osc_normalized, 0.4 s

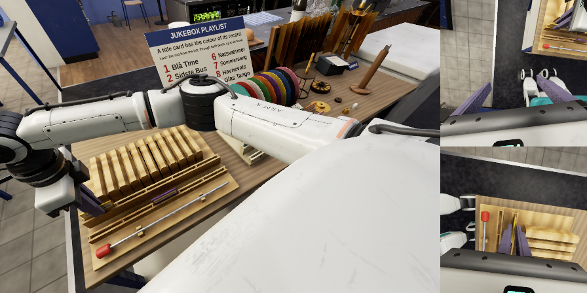R 472 68 854, 1 0 -100, 99 -16 1, 12. L 270 280 1062, 0 0 -100, 12 -99 0, 128. Base. Head -41 49. Camera 129 -51 1299, 50 -43 -75, -65 -76 0

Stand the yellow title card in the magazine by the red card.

[-0.001, 0.000, 0.062, 0.000, 0.000, 0.000, 1.00, 0.000, 0.000, 0.000, 0.000, 0.000, 0.000, -1.00, 0.000, 0.000, 0.000, 0.000, 0.000]
